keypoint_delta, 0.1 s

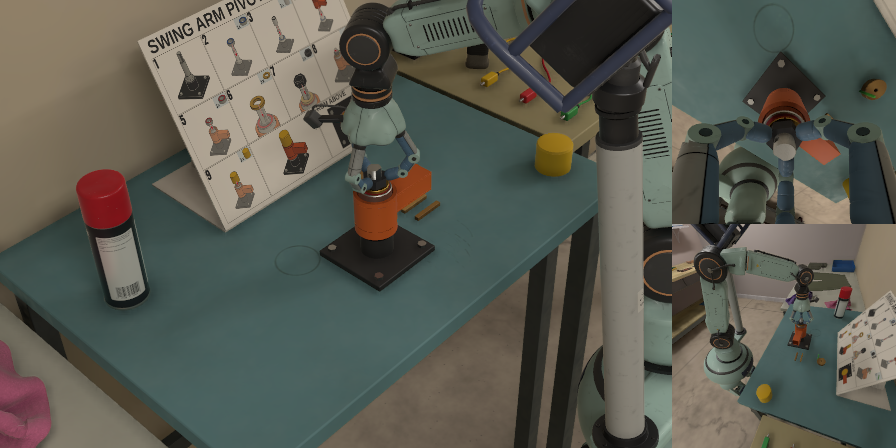R 12 953 1281, 0 100 1, 55 -1 84, 30, tips 0 -23 132, 21 11 133, -18 13 132. Base. Camera 1104, -3 63 78, 100 5 0

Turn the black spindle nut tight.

R500500500495500493505500507t500494500i504503500m495503500 B500500500
